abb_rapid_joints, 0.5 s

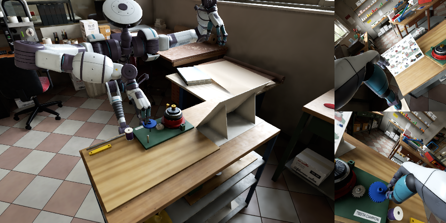R joints 144 47 -116 125 59 -67 87, 686 -124 135, 2 0 -100, 100 -1 2, 1, tips 21 44 153, 25 73 155, 8 56 78. L joints 122 94 -47 123 97 -96 30, 477 483 424, 0 0 -100, -100 0 0, 119, tips 21 14 152, 30 -130 154, 6 -130 154. Torso joints 391. Base. Camera 1467 -424 746, -72 41 -56, 49 87 0
T_ROB_R: MoveAbsJ [144.3,47.4,-116.1,125.0,58.9,-67.4,87.0], vmax, fine, tool0;
T_ROB_R: g_MoveTo 0.6;
T_ROB_R: Set_thumb [21.4,43.6,152.9];
T_ROB_R: Set_index [25.4,72.8,154.7];
T_ROB_R: Set_middle [8.5,56.3,78.3];
T_ROB_L: MoveAbsJ [122.5,94.1,-46.6,122.5,96.5,-95.9,29.7], vmax, fine, tool0;
T_ROB_L: g_MoveTo 119.0;
T_ROB_L: Set_thumb [21.5,13.6,151.9];
T_ROB_L: Set_index [29.9,-129.6,153.6];
T_ROB_L: Set_middle [5.8,-130.1,154.5];
Set_torso [391.4];
Set_base [0.0,0.0,0.0];

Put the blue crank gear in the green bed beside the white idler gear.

T_ROB_R: MoveAbsJ [143.1,45.5,-117.1,125.6,57.1,-69.5,92.0], vmax, fine, tool0;
T_ROB_R: g_MoveTo 0.0;
T_ROB_R: Set_thumb [27.4,64.6,144.9];
T_ROB_R: Set_index [28.0,51.4,146.7];
T_ROB_R: Set_middle [8.5,56.3,78.2];
T_ROB_L: MoveAbsJ [122.5,94.2,-46.6,122.5,96.6,-95.8,29.6], vmax, fine, tool0;
